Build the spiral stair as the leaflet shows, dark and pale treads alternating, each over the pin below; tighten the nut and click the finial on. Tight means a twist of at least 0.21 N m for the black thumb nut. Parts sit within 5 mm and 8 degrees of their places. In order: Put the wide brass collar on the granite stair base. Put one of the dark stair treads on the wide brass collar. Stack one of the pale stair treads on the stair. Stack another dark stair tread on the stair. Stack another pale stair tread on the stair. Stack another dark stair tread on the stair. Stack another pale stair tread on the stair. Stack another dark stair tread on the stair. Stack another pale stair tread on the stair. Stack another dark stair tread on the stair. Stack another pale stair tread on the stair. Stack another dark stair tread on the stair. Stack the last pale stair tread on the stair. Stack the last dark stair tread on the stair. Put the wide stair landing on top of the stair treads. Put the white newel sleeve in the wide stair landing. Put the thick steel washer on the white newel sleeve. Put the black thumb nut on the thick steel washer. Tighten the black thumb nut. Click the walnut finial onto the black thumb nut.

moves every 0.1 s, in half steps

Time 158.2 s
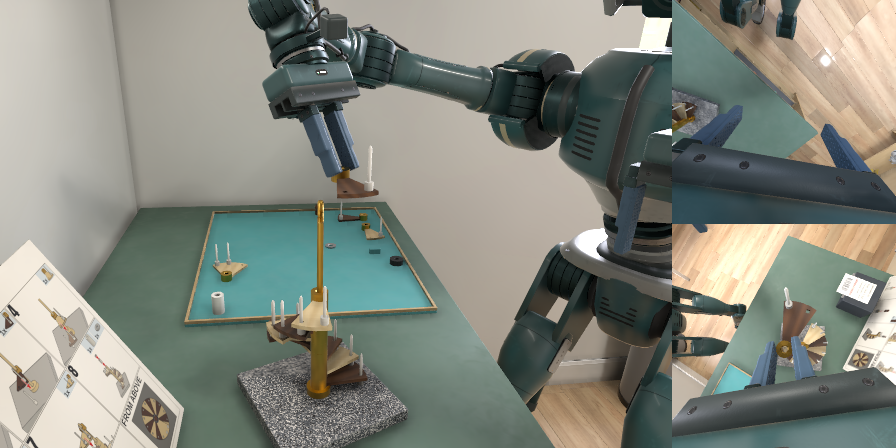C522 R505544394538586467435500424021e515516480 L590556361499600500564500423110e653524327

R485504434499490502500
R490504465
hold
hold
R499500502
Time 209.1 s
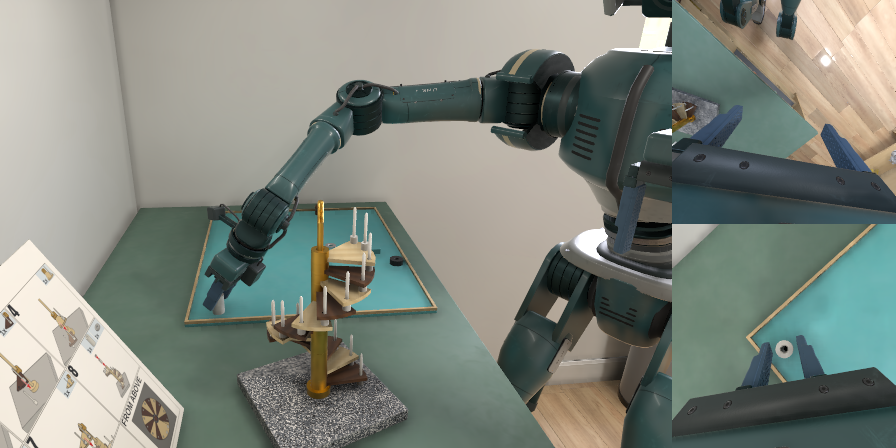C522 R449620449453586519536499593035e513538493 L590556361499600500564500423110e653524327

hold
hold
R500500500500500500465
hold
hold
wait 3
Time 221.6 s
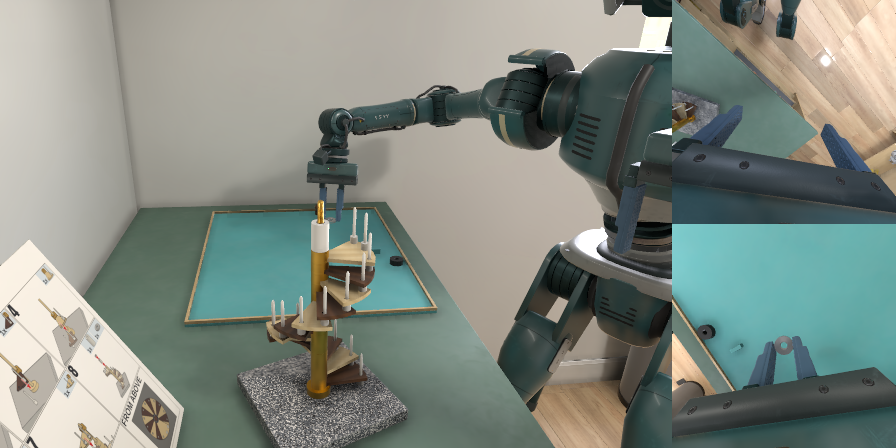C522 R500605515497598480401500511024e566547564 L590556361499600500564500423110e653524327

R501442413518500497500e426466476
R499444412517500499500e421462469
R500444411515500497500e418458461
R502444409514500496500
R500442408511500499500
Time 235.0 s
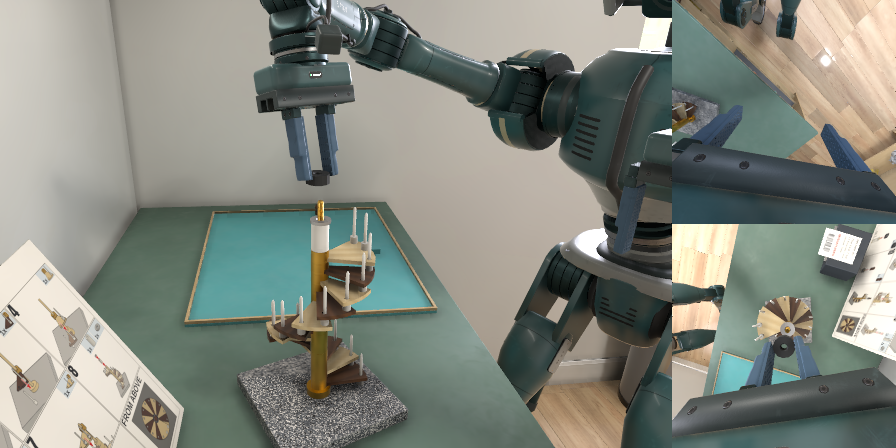C522 R497546396516597480422500437029e519508475 L590556361499600500564500423110e653524327

R506506481
R504510480
R503512484500502500500
R502512491
R500510497
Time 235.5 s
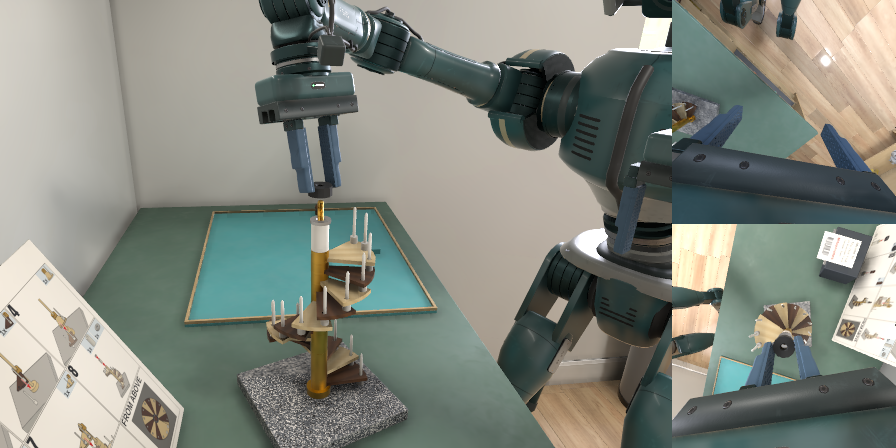C522 R498548392516597480422500438029e519509471 L590556361499600500564500423110e653524327

R500510500e500496500
R500510500
R500510500
R500512500
R500514500
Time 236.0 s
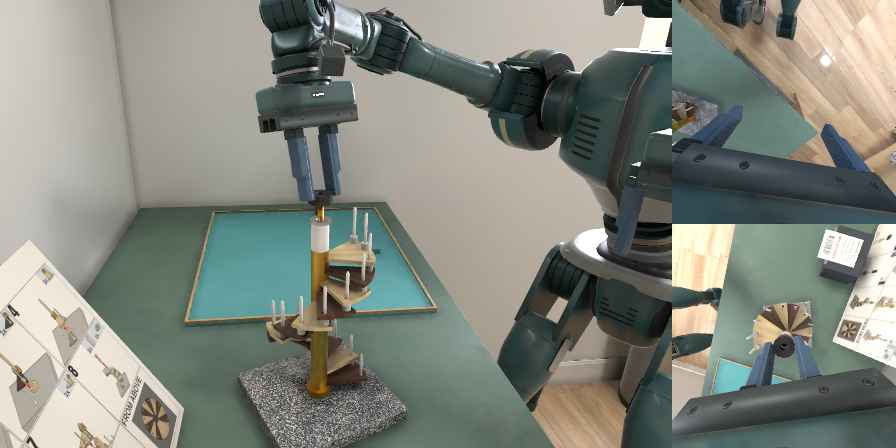C522 R499551392516597479422500438029e519509471 L591556361499600500564500423110e653524327

R499520502
R499520502
R499520502
R499514502
hold
hold
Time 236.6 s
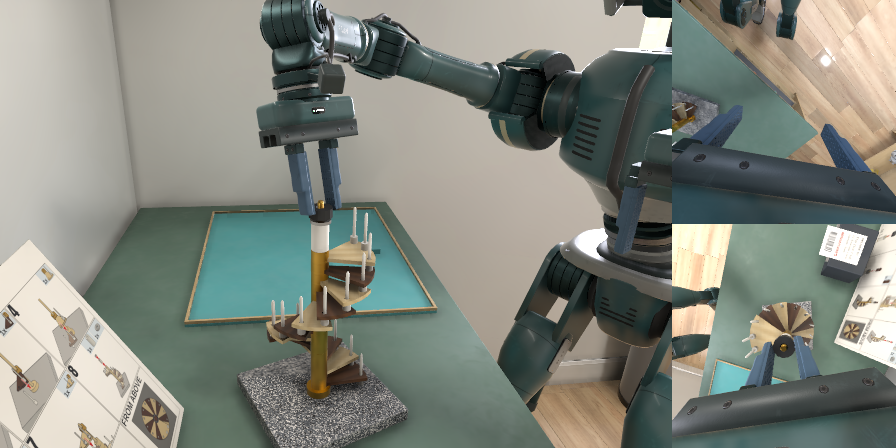C522 R499555392516596479422500438029e518511472 L591556361499600500564501423110e653524327

R499506502502500501515
R499506502502500501509
R499504502
hold
hold
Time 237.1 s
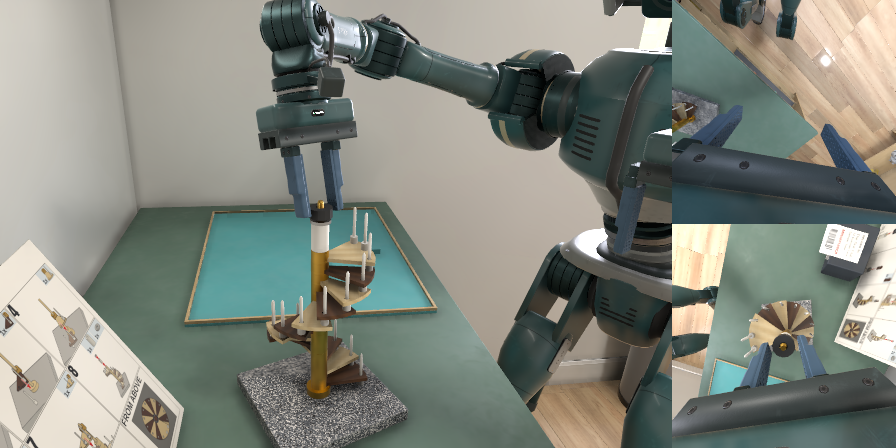C522 R498556392516597480422500438038e518511472 L590556361499600500564500423110e653524327

hold
hold
R500500500511492509500
R500500500521486518500
R501500498526484522500
R501500498526484522500
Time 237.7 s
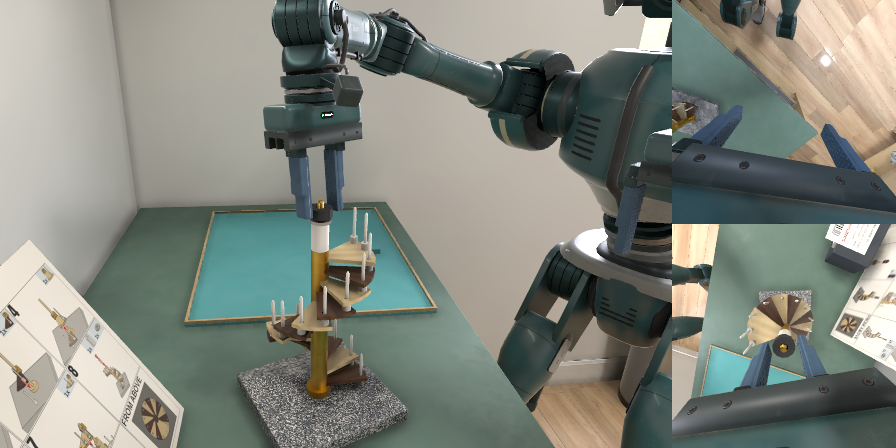C522 R498556392506600493427500431038e521508466 L590556361499600500564500423110e653524327

R500500500515490513500
hold
hold
hold
R500500497500484500500
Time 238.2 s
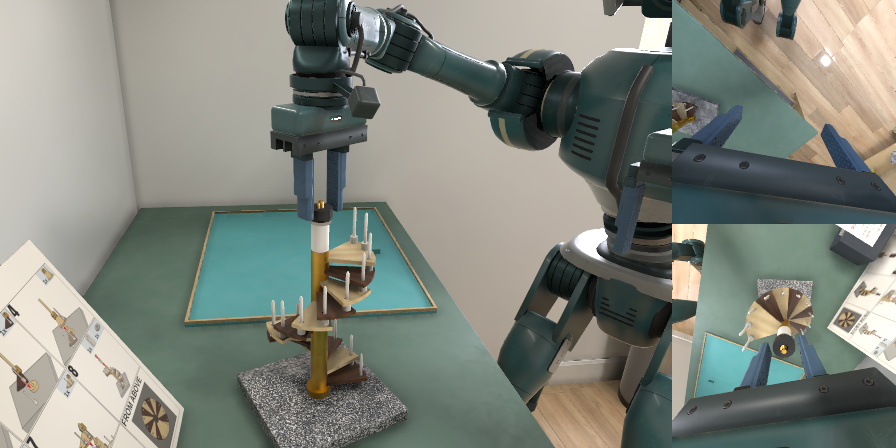C522 R498556392501600500431500428038e523507463 L590556361499600500564500423110e653524327

R500500500502462501500
R500502500500438500500
R500502500500420500500
R500500500500412500500
R500500500500408500500
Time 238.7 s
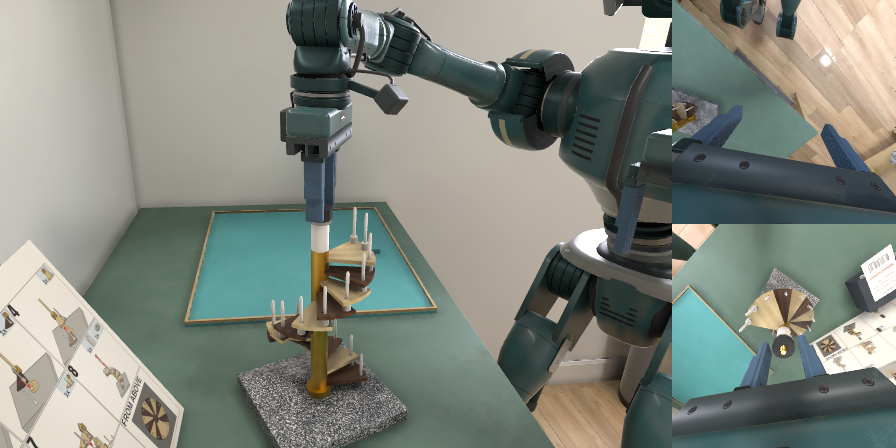C522 R498556392500600500484500401038e522509463 L590556361499600500564500423110e653524327

R500500500500408500500
R500500500500408500500e500500503
R500500500500408500500
R500500500500410500500
R500500500500410500500
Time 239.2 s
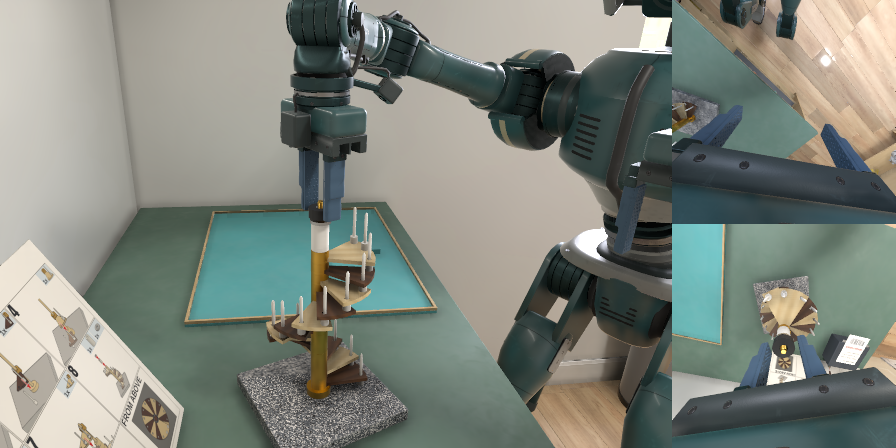C522 R498556392500600500565500424038e522510463 L590556361499600500564500423110e653524327

R500500500500414500500
R500500500500446500500
R500500500
hold
hold
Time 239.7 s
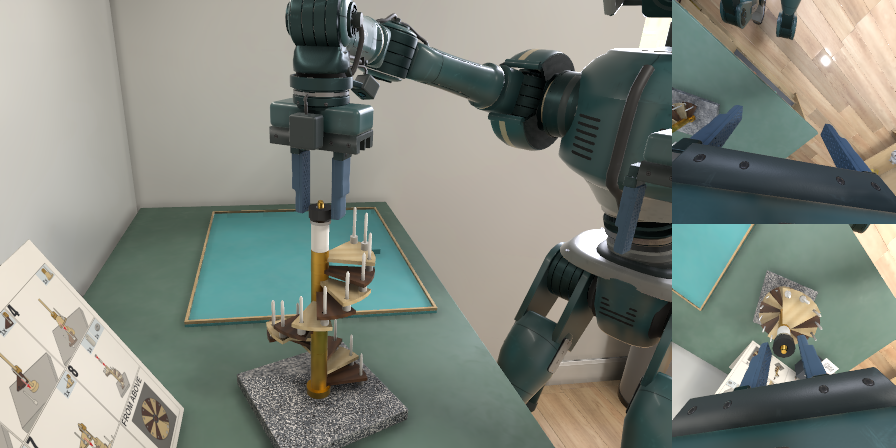C522 R498556392500600500590500457038e521511463 L590556361499600500564500423110e653524327

R502500501500516500481
R503500503500538500500
R502500501500568500500
R502500501500596500500
R502498501500608500500e503488503
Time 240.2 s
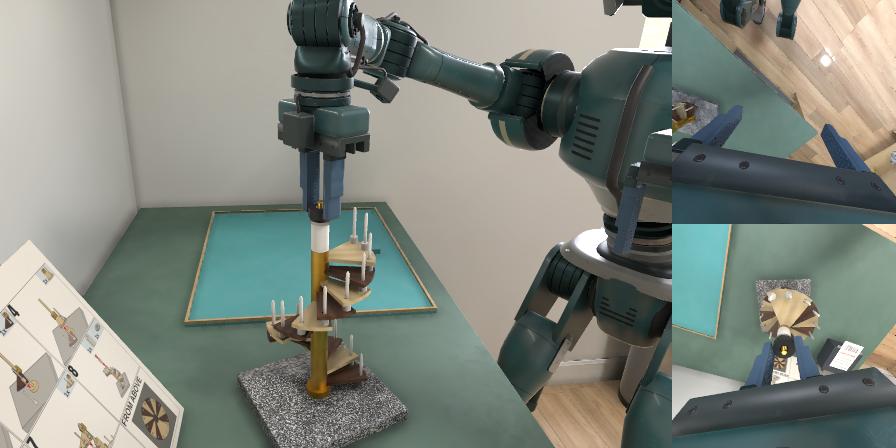C522 R499556392500600500559500419028e521510463 L590556361499600500564500423110e653524327

R502498501500610500500
R502498501500610500500
R502498501500610500500
R500498503500610500500
R500498503500610500500e504488501
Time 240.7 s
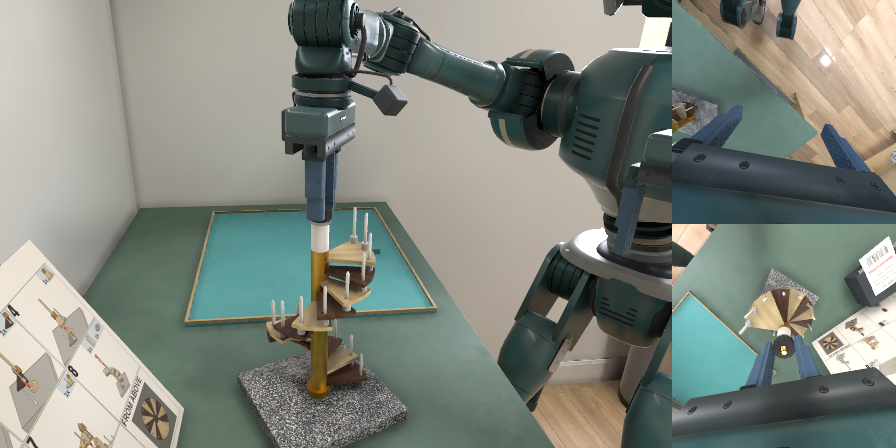C522 R499556392500600500460500408028e522508463 L590556361499600500564500423110e653524327

R500498503500610500500
R500498503498610499500
R500498503498612499500
R500498503500612500500
R500498503500610500500e507482498
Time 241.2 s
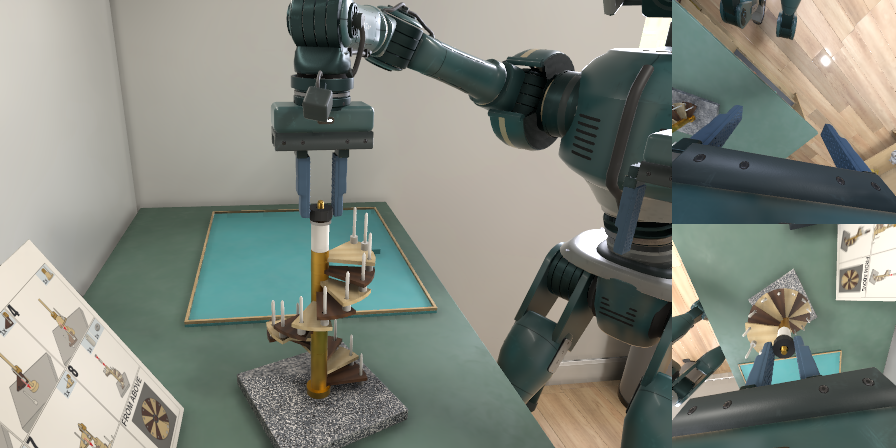C522 R498556392500600500401500489028e523506463 L590556361499600500564500423110e653524327

R502498504500610500500
R502498504500610500500
R503498503501610498500
R503498503501610498500
R503498503501610498500
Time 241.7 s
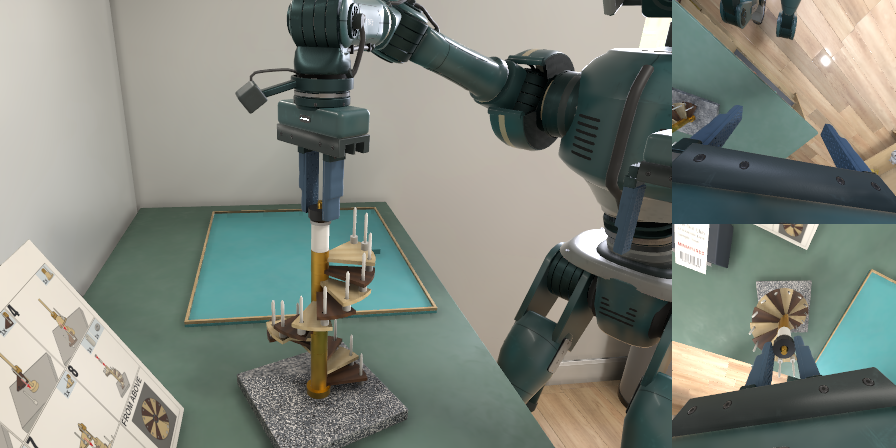C522 R498556392499600500440500580028e525503463 L590556361499600500564500423110e653524327

R503498503501610498500
R503498503498610499500
R503496503498610499500
R503496503498612499500e510480495
R503496500500612500500
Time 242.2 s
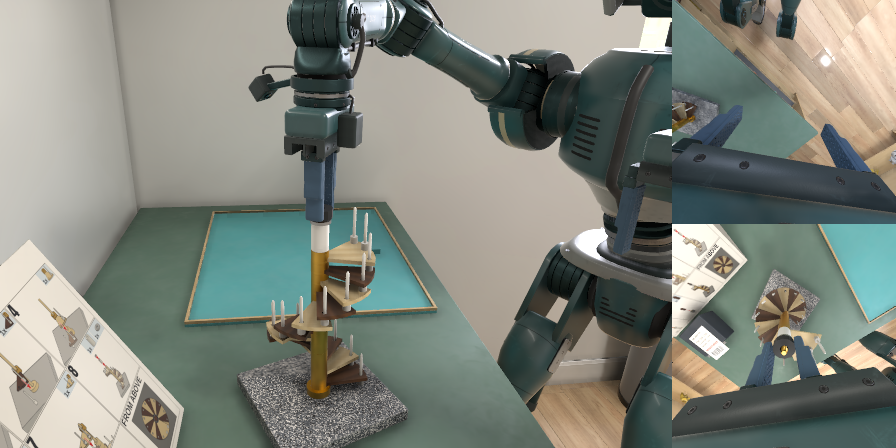C522 R498556392500600500539500592028e526499462 L590556361499600500564500423110e653524327

R503496500500610500500
R503496500498610499500
R503496500498610499500e500498500
R503496500498610499500
R503496500498602499500
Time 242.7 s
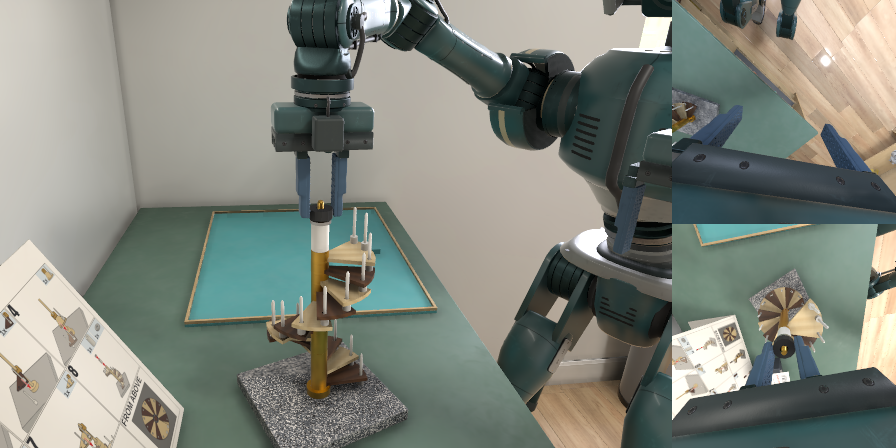C522 R498556392500600500599500512028e528497462 L590556361499600500564500423110e653524327

R503496500500564500500
R502496501500522500500
hold
R502496501500500500500
R503496500500498500514
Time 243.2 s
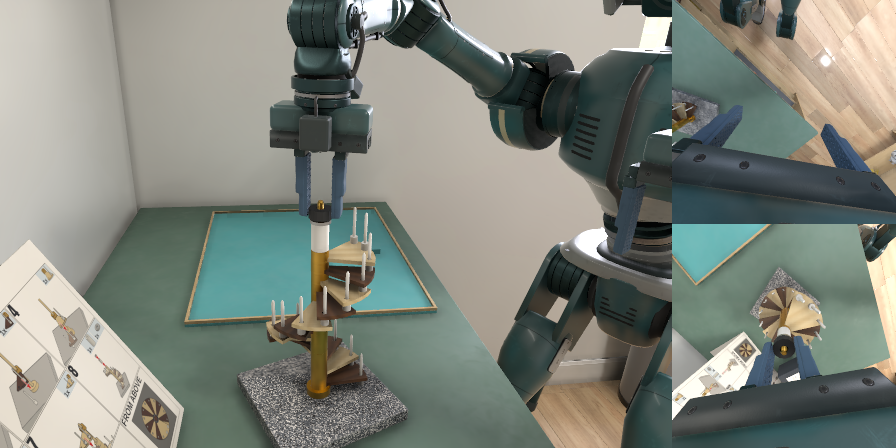C522 R498556392500600500599500484028e528497461 L590556361499600500564500423110e653524327

R503496500500484500510
R500498500500464500500
R497504500500432500500
R497502500500406500500
R500500500500394500500
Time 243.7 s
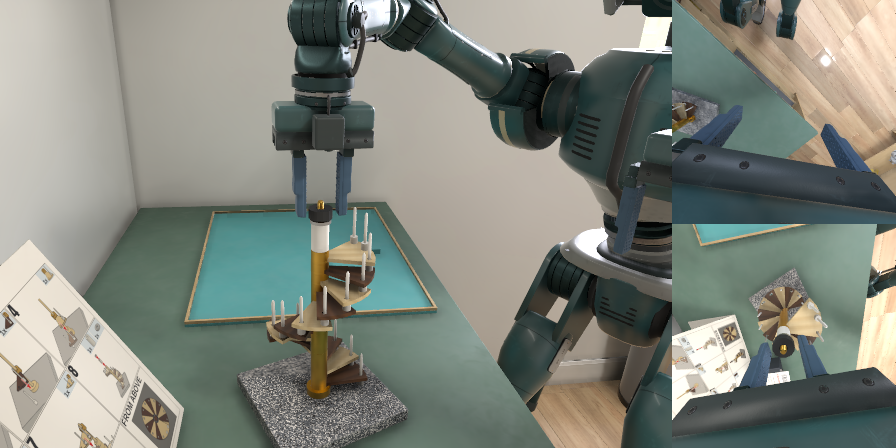C522 R499556392500600500595500532038e527498462 L590556361499600500564500423110e653524327

R502500501500392500500
R500502500502392501500
R500502500502392501500
R500500500500392500500
R500500500500392500500
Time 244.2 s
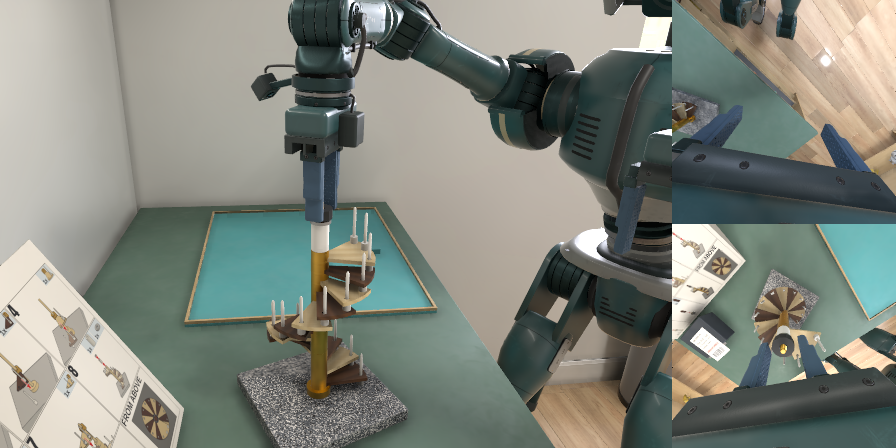C522 R499556392500600500522500598038e525502463 L590556361499600500564500423110e653524327

R499500502500392500500e497506500
R500500500500392500500
R500500500500392500500
R500500500500392500500
R500500500500392500500
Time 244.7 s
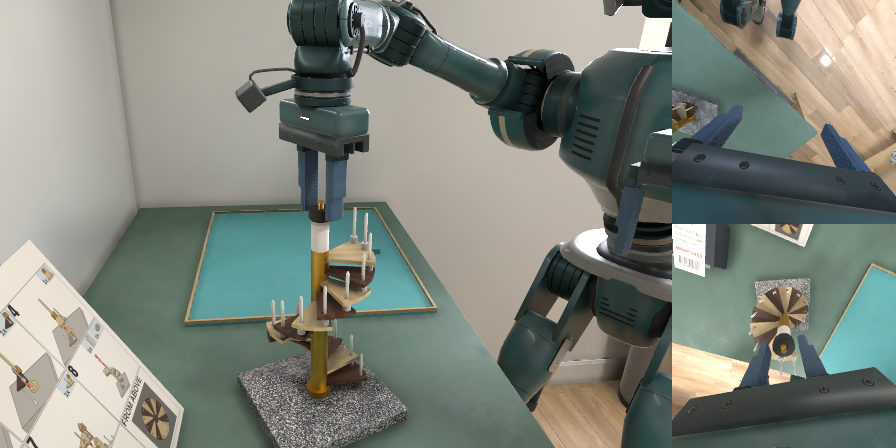C522 R499556392500600500428500569038e524505463 L590556361499600500564500423110e653524327

R500500500500392500500
R500500500500392500500
R500500500500392500500
R500500500500392500500e499502502
R500500500500390500500
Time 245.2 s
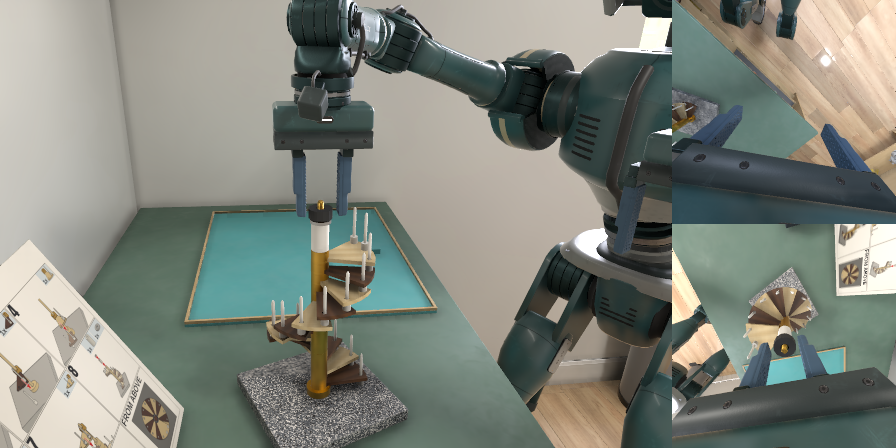C522 R499556392500600500403500474038e523507463 L590556361499600500564500423110e653524327

R500500500500392500500
R500502500500392500500
R500500500500392500500
R500500500500392500500
R500500500500392500500
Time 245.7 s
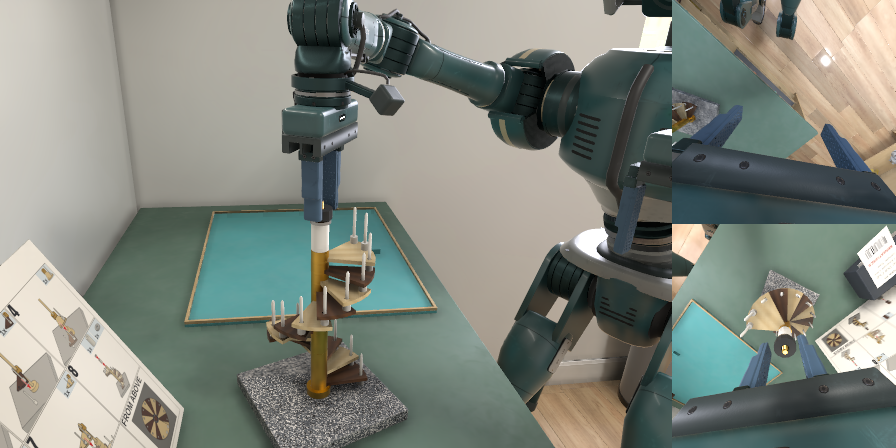C522 R499556392500600500473500404038e522510463 L590556361499600500564500423110e653524327

R500500500500392500500
R500500500500392500500
R500500500500392500500
R500500500500392500500e500500500
R500500500500398500500
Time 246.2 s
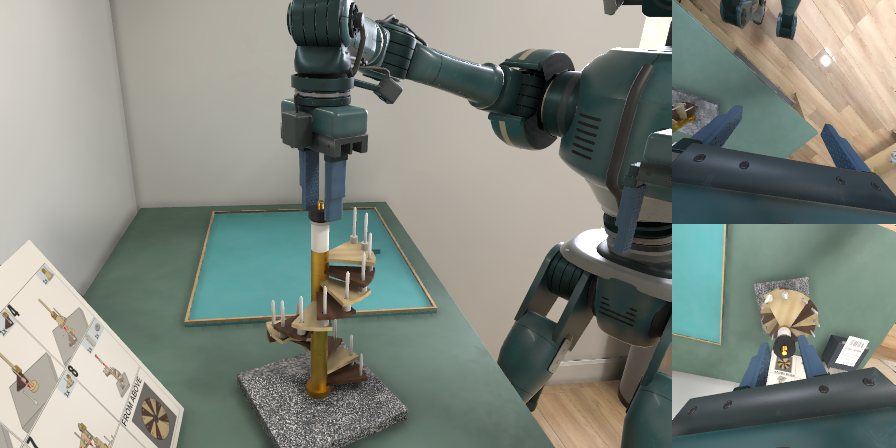C522 R499556392500600500568500427038e521511463 L590556361499600500564500423110e653524327

R500500500500436500500
hold
hold
hold
R500500500500516500480
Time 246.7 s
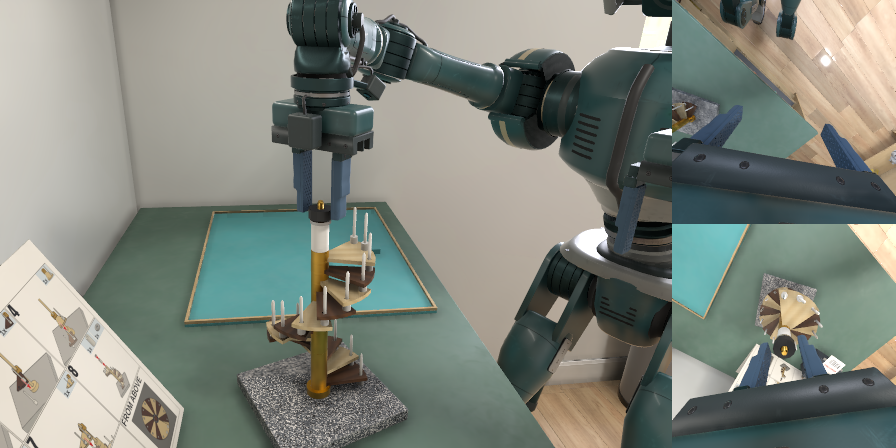C522 R499556392500600500586500448038e521512463 L590556361499600500564500423110e653524327

R501500498500538500500
R501500498500568500500
R498500499500594500500
R498500499500606500500
R498500499500608500500
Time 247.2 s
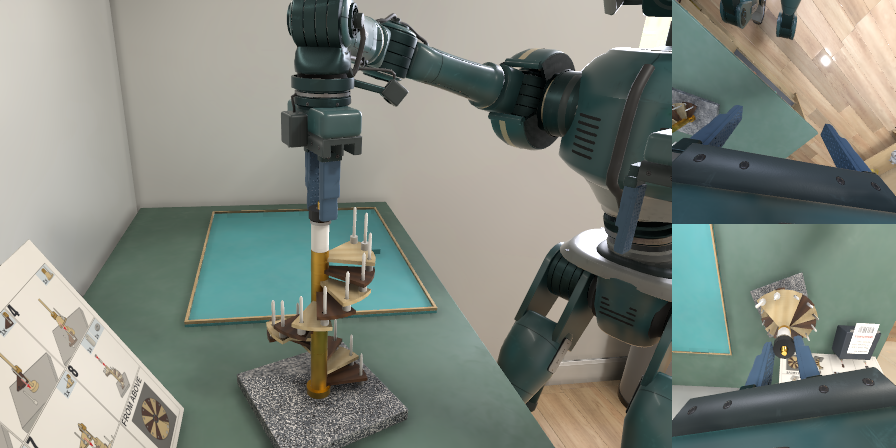C522 R499556392500600500533500406028e521511463 L591556361499600500564500423110e653524327

R497500500500608500500e504488501
R499500502500608500500
R499500502502610501500
R499500502500608500500
R499500502500608500500
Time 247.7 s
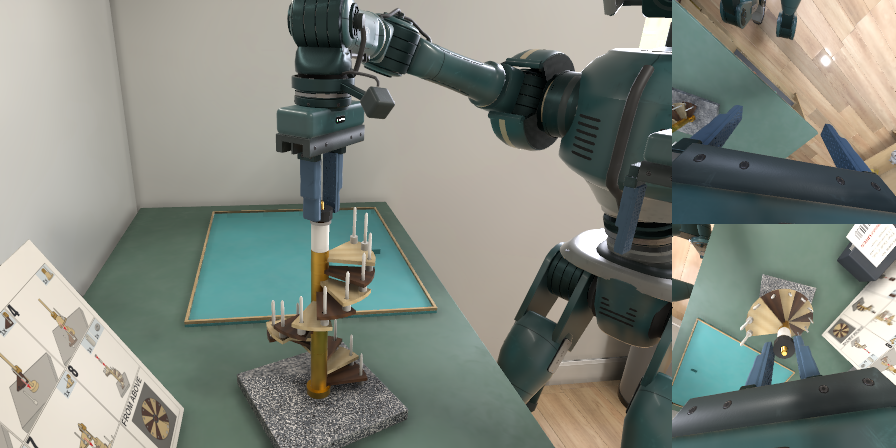C522 R499556392500600500437500423028e522509463 L590556361499600500564500423110e653524327

R499500502500610500500
R500500503500610500500
R500500503500608500500e504486501
R500500503501608498500
R502500504501608498500
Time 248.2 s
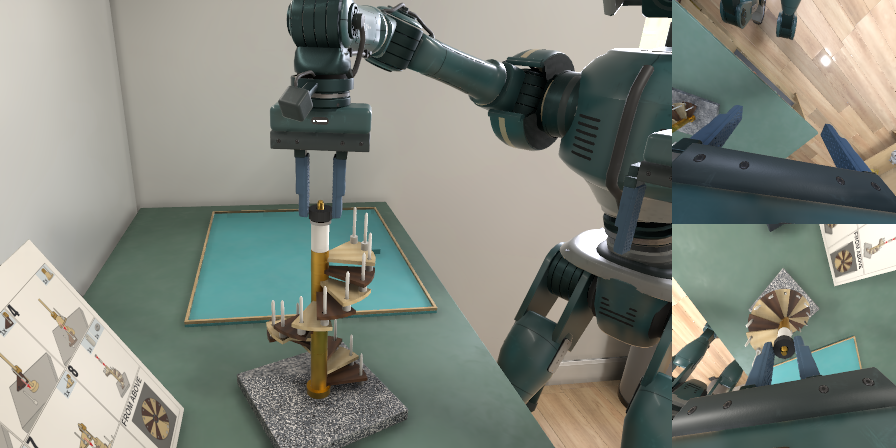C522 R498556392500600499401500515028e523506463 L590556361499600500564500423110e653524327

R502500504501608498500
R502498504501608498500
R503498503501608498500
R503498503501608498500
R503498503498608499500e506484500
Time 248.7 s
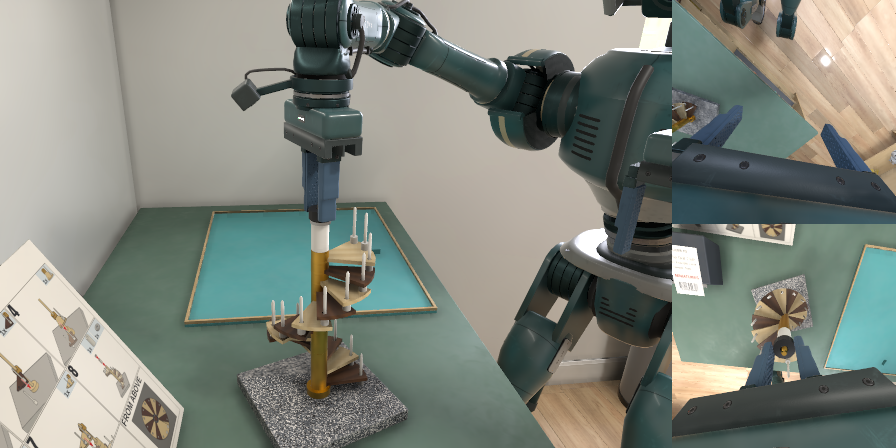C522 R498556392499600500461500592028e524504463 L590556361499600500564500423110e653524327

R504498501498608499500
R504498501498608499500
R504498501500608497500
R504498501498608499500
R503498500500608500500
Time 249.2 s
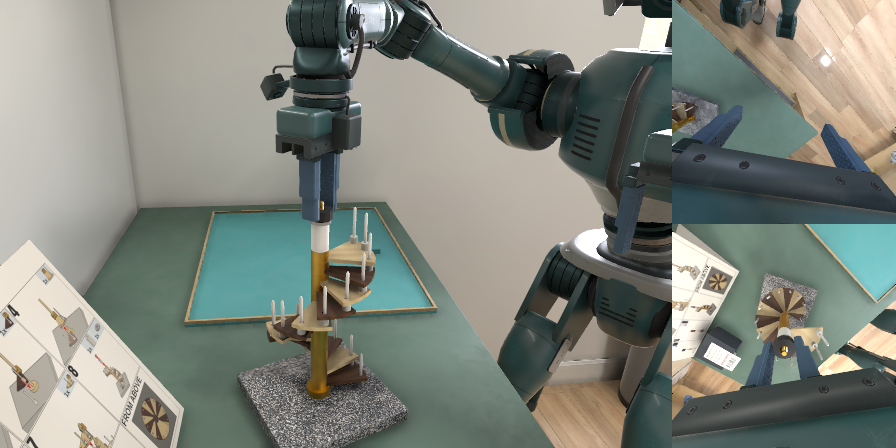C522 R498556392500600500559500581028e526501463 L590556361499600500564500423110e653524327

R504498498500608500500
R504498498498608499500e510482495
R503498497498608499500
R503498497498600499500
R501498498500564500500
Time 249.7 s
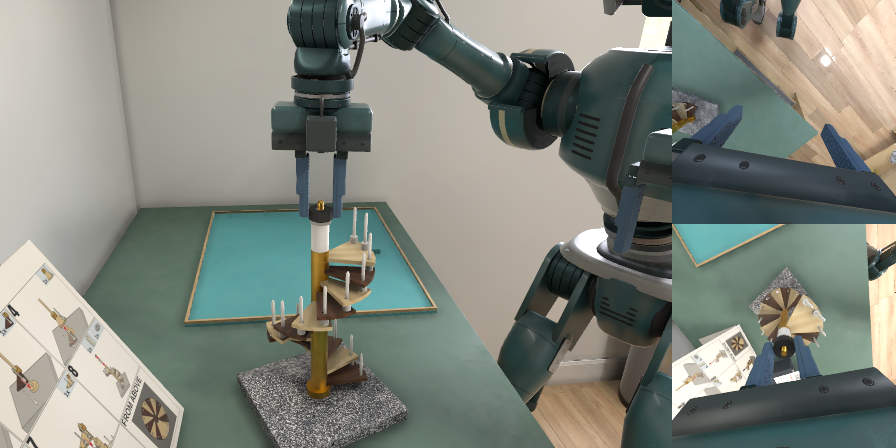C522 R498556393500600500600500494028e528497461 L590556361499600500564500423110e653524327

hold
hold
hold
R501498498498484499515
R501498498498462499509
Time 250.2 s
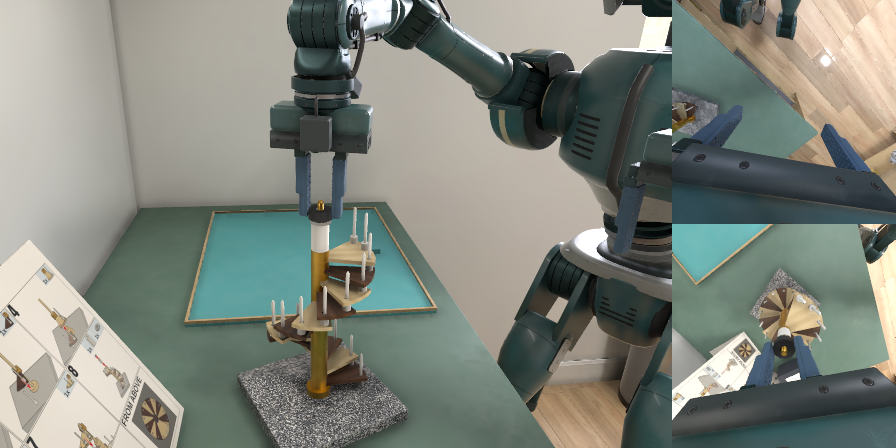C522 R499556393500600500599500488030e528497461 L590556361499600500564500423110e653524327

R501498498500430500500
R498502499500406500500
R499502502500394500500
R499500502500392500500
R500500500500392500500
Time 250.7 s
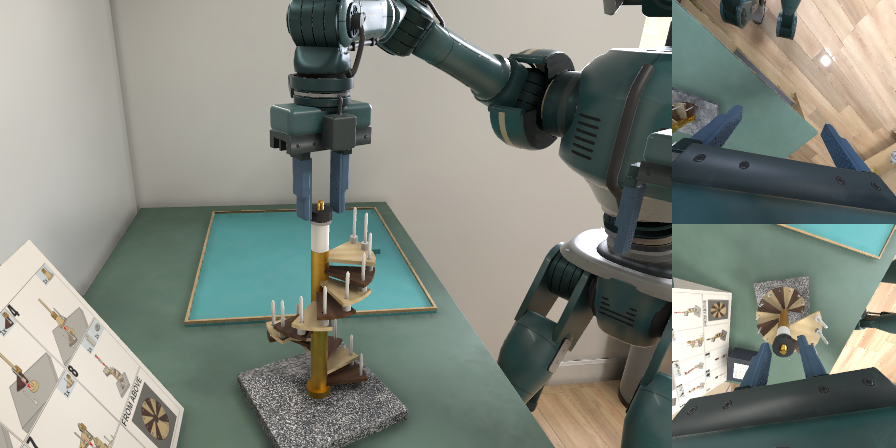C522 R499556392500600500574500567037e526500462 L590556361499600500564500423110e653524327

R500502500502392501500
R500500500499392502500
R500500500500392500500
R500500500500392500500e498504499
R500500500500392500500
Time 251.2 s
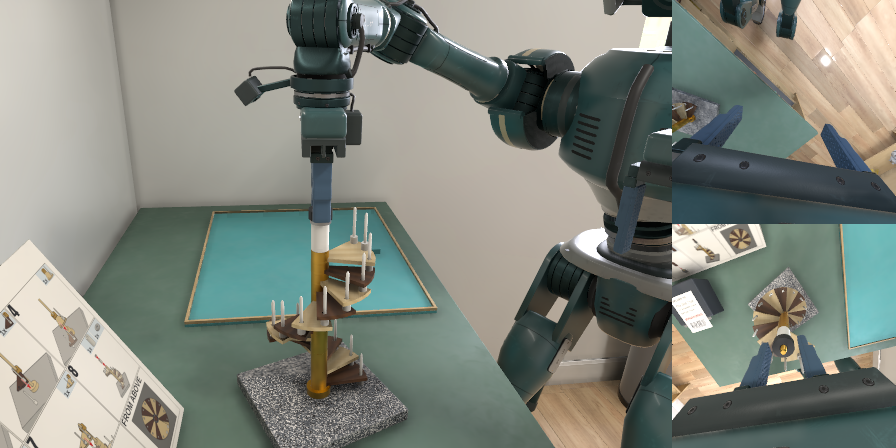C522 R498556392500600500491500600037e524503463 L590556361499600500564500423110e653524327

R500500500500392500500
R500502500500392500500
R500502500500392500500
R500500500500392500500
R500500500499392502500
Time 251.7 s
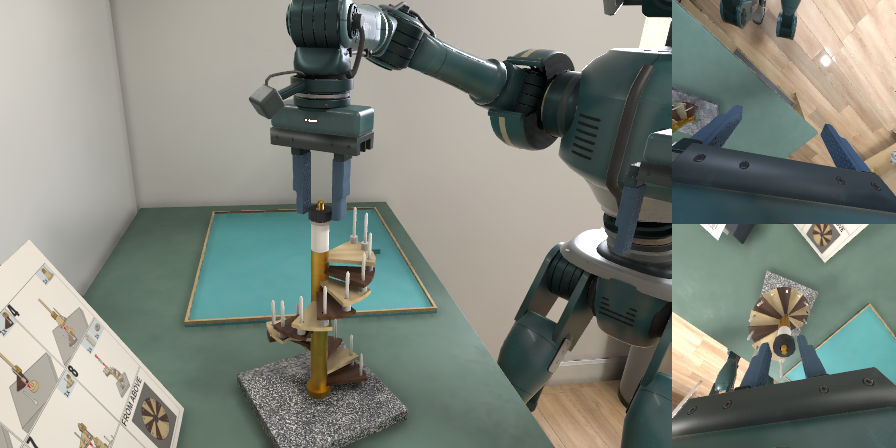C522 R499556392500600500406500535037e523506463 L590556361499600500564500423110e653524327

R500500500500392500500
R500500500500392500500
R500500500500392500500
R502500501500392500500e499502502
R500500500500392500500
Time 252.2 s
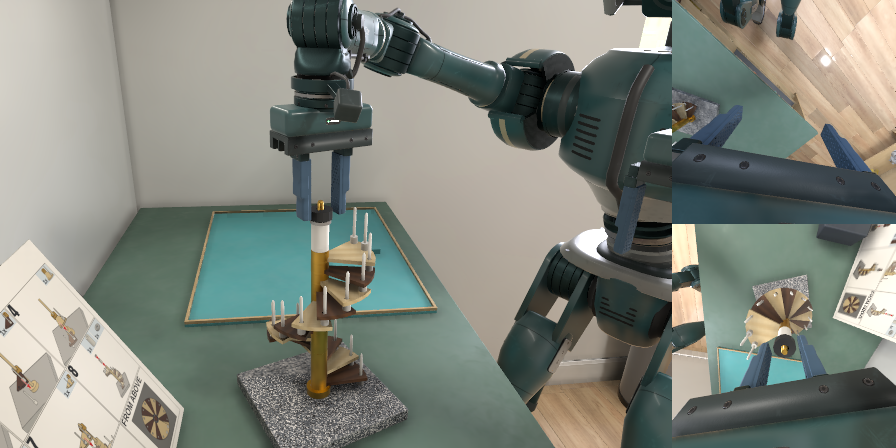C522 R499556392500600500422500438037e522508463 L590556361499600500564500423110e653524327

R500500500500392500500
R500500500500392500500
R500500500500390500500
R500500500500392500500
R500500500500392500500
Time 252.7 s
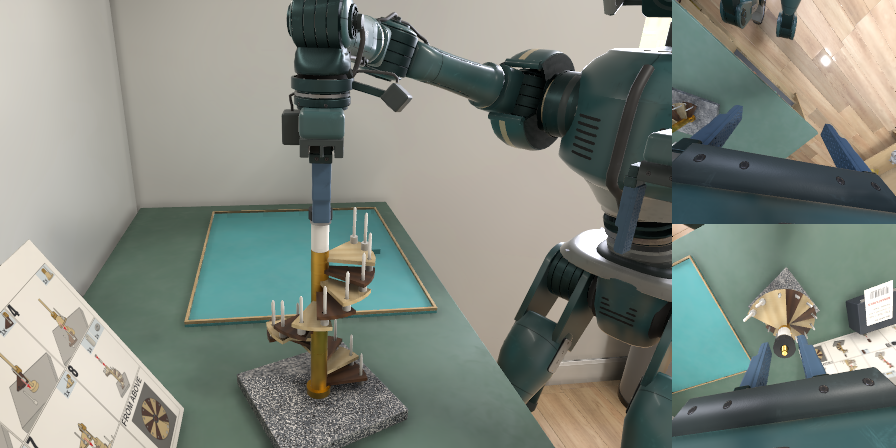C522 R499556392500600500513500401037e521511463 L590556361499600500564500423110e653524327

R500500500500392500500
R500500500500392500500e500500500
R500500500500398500500
R500500500499438502500
R500502500500478500500
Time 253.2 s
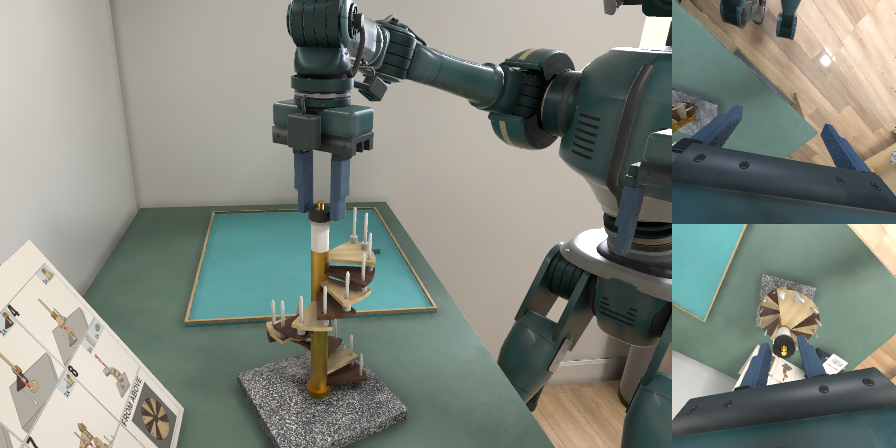C522 R499556392500600500585500447037e521512463 L590556361499600500564500423110e653524327

hold
hold
R501500498500518500481
R501500498500538500500
R500500500500568500500
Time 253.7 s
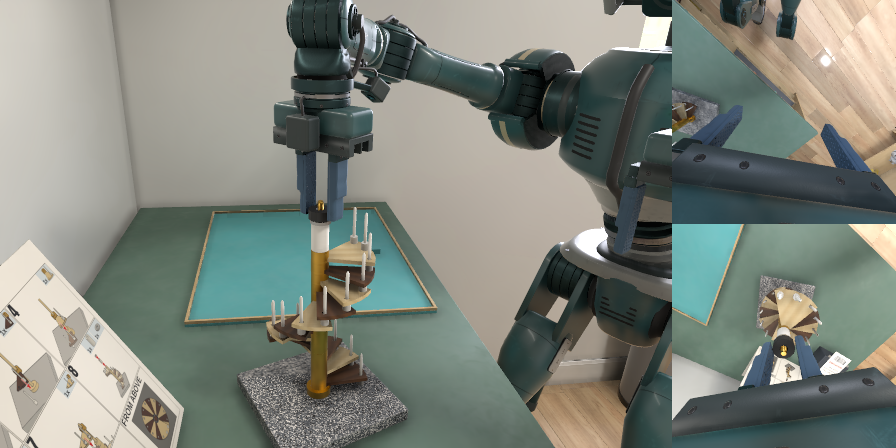C522 R499556392500600500578500438029e521512463 L590556361499600500564500423110e653524327

R500500500500594500500
R500498500500606500500
R500498500500608500500
R500498500500608500500
R500498500500610500500e506486500
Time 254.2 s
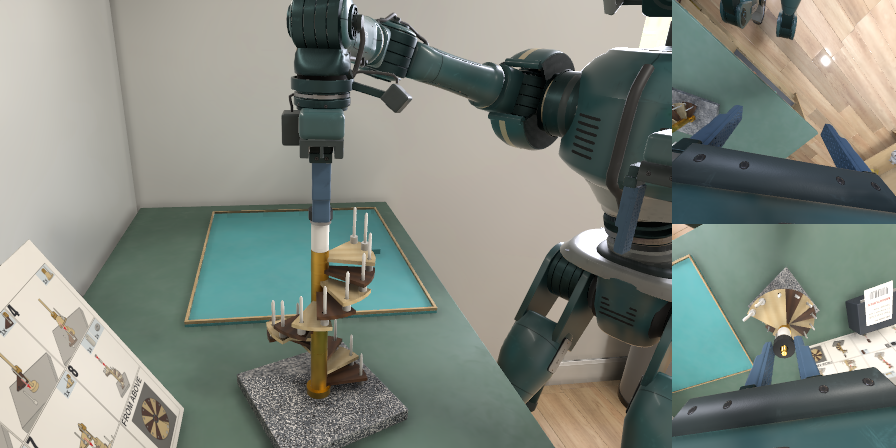C522 R499556392500600500493500400029e521511463 L590556361499600500564500423110e653524327

R500498500500610500500
R500498500500608500500
R502498501500608500500
R502498501500608500500
R502498501500608500500
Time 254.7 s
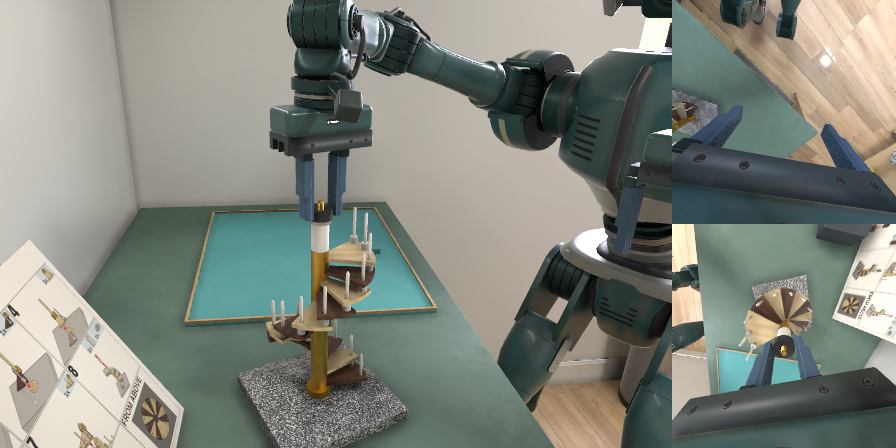C522 R499556392500600500411500454029e522508463 L590556361499600500564500423110e653524327

R502498501500608500500
R502498501500610500500
R502498501500610500500e506486500
R502498501500608500500
R502498501500608500500
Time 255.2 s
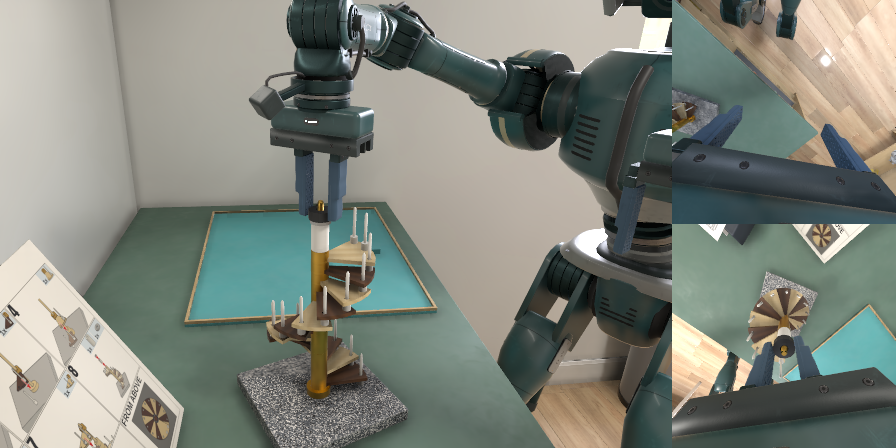C522 R498556392500600500415500553029e523506463 L590556361499600500564500423110e653524327

R502498501500608500500
R502498501500608500500
R503498500500608500500
R503498500498608499500e506484500
R503496500498608499500
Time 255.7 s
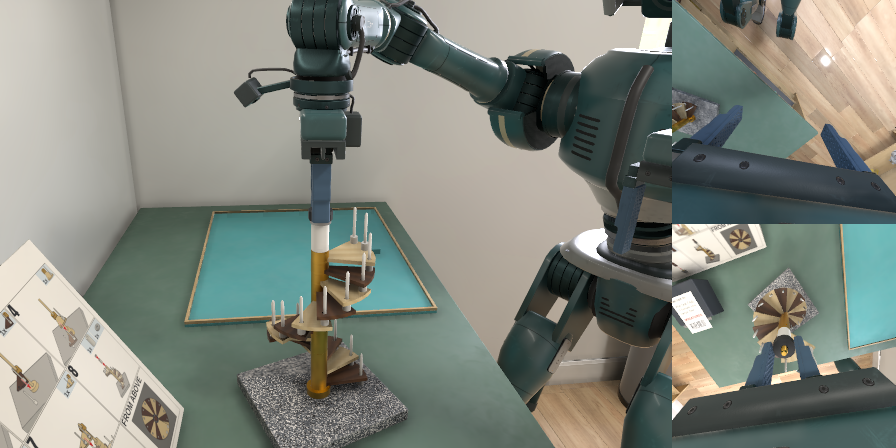C522 R498556392500600500501500600029e525503463 L590556361499600500564500423110e653524327

R503496500500608500500
R503496500500608500500
R503496500500608500500
R503496500500608500500
R503496500500608500500
